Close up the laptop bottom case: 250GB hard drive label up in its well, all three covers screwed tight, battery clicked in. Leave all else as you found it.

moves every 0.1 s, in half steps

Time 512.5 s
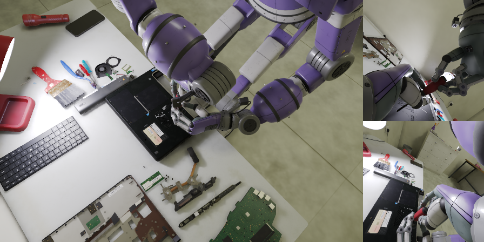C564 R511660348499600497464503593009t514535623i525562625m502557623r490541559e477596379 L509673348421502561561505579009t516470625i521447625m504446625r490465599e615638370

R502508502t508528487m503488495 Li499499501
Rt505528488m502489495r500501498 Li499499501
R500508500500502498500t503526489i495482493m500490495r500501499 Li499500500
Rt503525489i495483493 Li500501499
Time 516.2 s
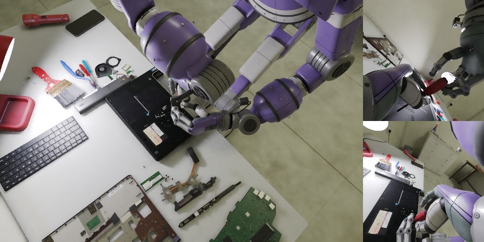C564 R510659348499600497462503593038t515520624i524573626m506573625r490540566e476596380 L509673348421502561561505579010t516470625i521445626m504446625r490465599e615638370

R512502497t500511500i500488500m500489500
R514504497t500511500i500487500m500488500
R512504497t500509500i500494500m500495500
R506504497500502500500t500503500i500500499m500495500 Lr500500501
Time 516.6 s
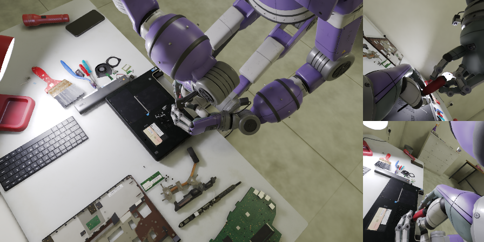C564 R513660347499600497462502593017t515531625i524563626m506563625r490540566e478596378 L509673348421502561561505579010t516470625i521445626m504446625r490466598e615638370

R502506498t501506498i499494498m500496499 Lr500499502
R500506500498502500500t503522491i497484495m499488495r500500498 Lr500499503
R500506500t504534484i496478492m499483491r500500497 Lr500498504
R500506500500502500500t505538480i496477490m499482490
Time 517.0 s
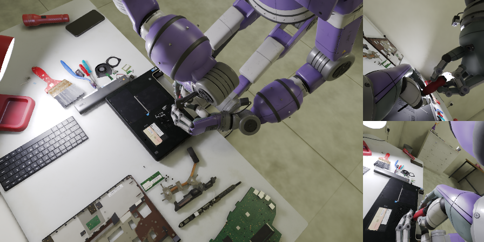C564 R513660347499600497464503593012t514534623i524561626m506560625r490540563e478597379 L509673348421502561561505579010t516470625i521445626m504446625r491466599e616638370

Rt506536481m499483491r500500497
Rt506534482m500484491r500500497 Lr500497503
Rt506531485i492480492m501486493 Lr499497502
Rt506523490i491481493m501497499r500500497 Lr499498500
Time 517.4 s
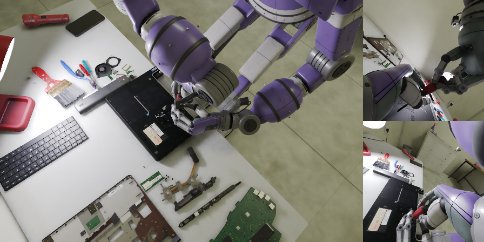C564 R512660347498600497464502593005t514539622i527565626m506552621r490540560e478597378 L509673348421502561561505579010t516470625i521445626m504446625r490464601e615638370

Rt505517493i492481493m500501501 Lr499500497
Rt504513495i495481493m500504502r500501497 Lr500502496
R502504500t504510496i495483494m501505502
R500500500500500500500t503508497m501506502 Lr501502500
Rr500501499 Lr500500501
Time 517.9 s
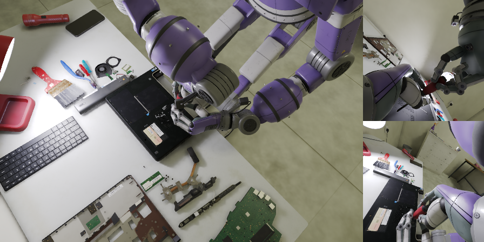C564 R512660347498600497464502593006t515538622i527566626m506553622r490541557e478597378 L509673348421502561561505579010t516470625i521445626m504446625r490466598e615638370

hold
Rr499501499 Lr500500501
Rt503507498i495485496
R502502500t501503499i498494498m500502501r500501500
R502504500500500498500t500499500i500501500m500501500r501499501
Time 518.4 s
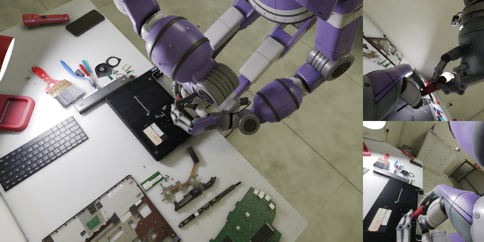C564 R512660347498600497464502593007t515537622i527566627m506553622r489543556e479597378 L509673348421502561561505579010t516470625i521445626m504446625r490466599e615638370

R502504500500498498500
Rt500498500i500501500m500503500
Rt500498500i500501500m500504501
R500500500500498500500t500495500i500504499m500507501
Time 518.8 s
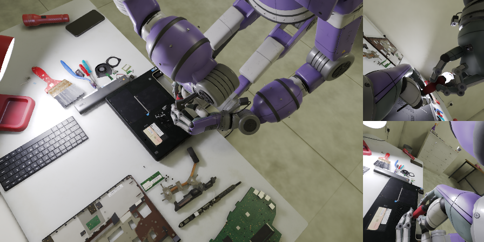C564 R513661347499600497463502593011t515536622i527569627m505556621r490542557e479597378 L509673348421502561561505579010t516470625i521445626m504446625r490466599e615638370

Rt500488502i498507499m500516503r500499504
R498500500500498500500t500488502i497505499m501514503r500499505
R494494499t500490501m501510502r500499506
R490486499t500495501i499499500m501504501r500500505
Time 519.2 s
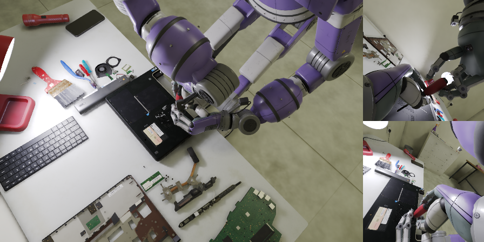C564 R512661347499600497462502593034t515523624i524574625m506571625r491540562e478597378 L509673348421502561561505579010t516470625i521445626m504446625r490466599e615638370

R492486499i499499500r500500504
hold
Rt500499500m500501500
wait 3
R498502502t500502500i500498500m500499500
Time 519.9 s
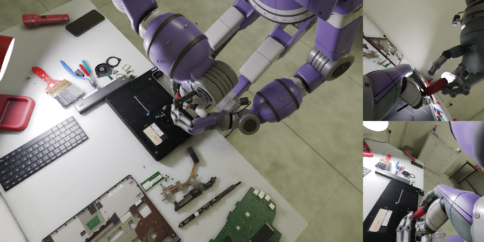C564 R511659347499600497462502593038t515520624i524574625m507573625r490540566e477596379 L509673348421502561561505579010t516470625i521445626m504446625r490466599e615638370

R498504502t500508500i500492500m500493500
R496504502t500512500i500488500m500489500
R496504502500502500500t500512500i500488500m500488500
R498504502t501505499i500497499m500498499
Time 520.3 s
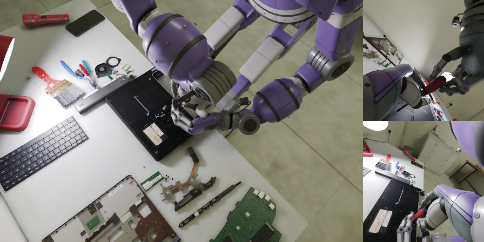C564 R510660348499600497463502593018t515530625i524563626m507563625r490540566e477596379 L509673348421502561561505579010t516470625i521445626m504446625r490466599e615638370

R500504500t502518494i499491497m499493497r500500498
R500506500500502500500t504533485i497484494m499486493r500500497
R500506500t505539479i497479491m499481490
R502506500t505537480m499482491r500500497
